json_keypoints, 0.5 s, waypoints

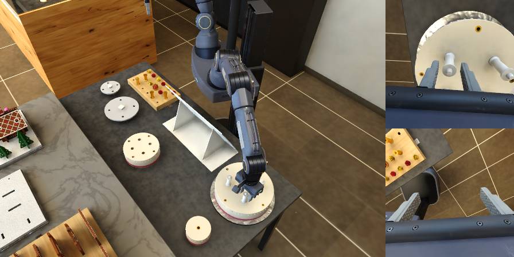R 375 -421 393, 0 0 -100, 0 -100 0, 110. L 139 787 131, 0 0 -100, 41 -91 0, 39. Base. Camera 499 1327 1235, -15 -65 -75, -97 23 0
{"right": {"points": [375.6, -421.3, 513.5, 375.4, -356.4, 393.4, 375.4, -486.4, 393.5]}, "left": {"points": [138.9, 787.3, 251.4, 151.3, 760.2, 131.4, 126.8, 814.3, 131.4]}, "base": [0.0, 0.0, 0.000]}

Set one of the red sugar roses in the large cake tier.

{"right": {"points": [375.5, -421.5, 513.3, 375.3, -356.5, 393.3, 375.3, -486.5, 393.3]}, "left": {"points": [163.7, 755.0, 311.1, 176.4, 728.1, 191.1, 151.2, 782.0, 191.1]}, "base": [-0.1, 0.0, 0.000]}
